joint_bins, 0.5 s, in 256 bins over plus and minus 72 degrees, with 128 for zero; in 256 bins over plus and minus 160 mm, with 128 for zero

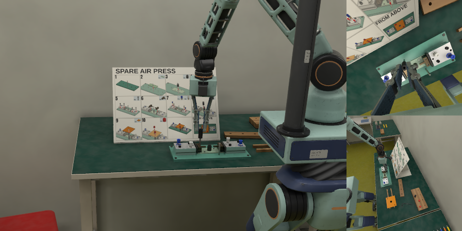R joints -66 37 -28 116 31 34 30, 347 292 98, 0 0 -100, -23 -97 0, 14. Torso joints 357. Base. Camera -1107 630 649, 93 -15 -33, -15 -99 3

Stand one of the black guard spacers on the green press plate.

130 130 130 128 130 125 126 0 128 128 128 128
